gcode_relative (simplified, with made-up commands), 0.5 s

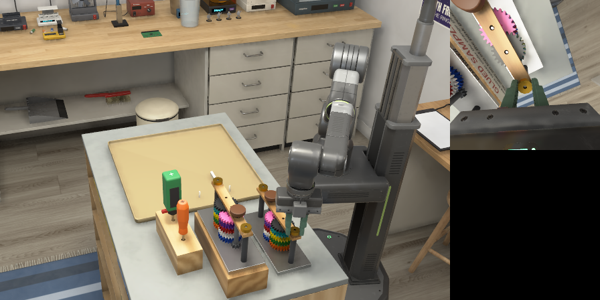R 316 559 127, -1 0 -100, -99 15 0, 24. Base. Camera 657 1629 1084, -12 -83 -55, -99 12 3

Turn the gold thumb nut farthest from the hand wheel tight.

G91 G1 X0.0 Y0.0 Z0.0 A0.0 B0.0 C-0.5 S35.0
